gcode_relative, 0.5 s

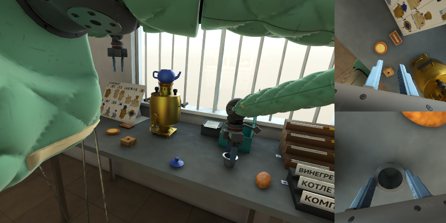R 568 -440 56, 0 0 -100, -94 -34 0, 63. L 671 257 383, 0 0 -100, 63 -77 0, 32. Base. Camera -143 -465 437, 87 41 -28, 44 -90 3

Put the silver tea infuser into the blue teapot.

T1 G91 G1 X5.3 Y12.3 Z61.1 A0.0 B0.0 C0.0 S54.2
